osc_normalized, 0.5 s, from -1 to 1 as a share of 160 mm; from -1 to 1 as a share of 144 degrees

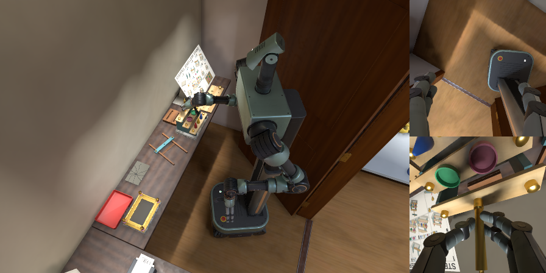R 396 -399 189, 39 -51 -77, 80 60 0, 3, tips 0 -10 145, 12 11 145, -12 9 146. L 187 282 73, 0 9 -100, 3 -100 -9, 126, tips 0 75 145, 12 -74 147, -12 -74 147. Base. Camera 370 817 1513, -5 -58 -81, -100 7 1

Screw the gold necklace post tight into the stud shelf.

[0.008, 0.012, 0.000, 0.000, 0.000, -0.078, 1.00, 0.000, 0.000, 0.000, 0.000, 0.000, 0.000, 0.000, 0.000, 0.000, 0.002, 0.003, -0.001, 0.000, 0.000, 0.000, -1.00, 0.000, 0.000, 0.000, 0.000, 0.000, 0.000, 0.000, 0.000, 0.000, 0.000, 0.000, 0.000]
